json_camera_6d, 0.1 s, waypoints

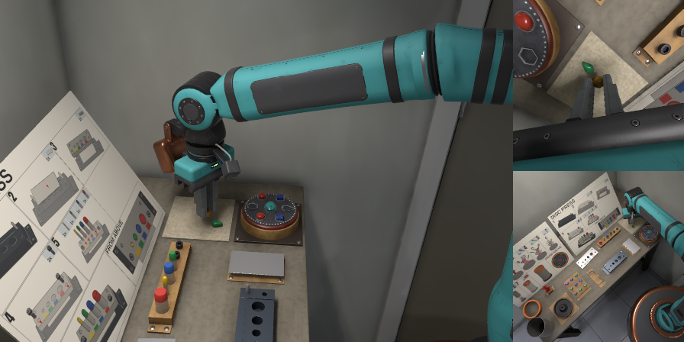R -97 71 940, -3 84 54, -64 39 -66, 15. Camera 619, 3 -84 -54
{"arm": {"position": [-0.097, 0.071, 0.940], "rotation": [0.764, 0.368, -0.530, -0.644, 0.392, -0.657], "gripper": 0.015}}

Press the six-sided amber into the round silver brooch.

{"arm": {"position": [-0.054, 0.052, 0.938], "rotation": [0.753, 0.377, -0.539, -0.657, 0.387, -0.647], "gripper": 0.000}}
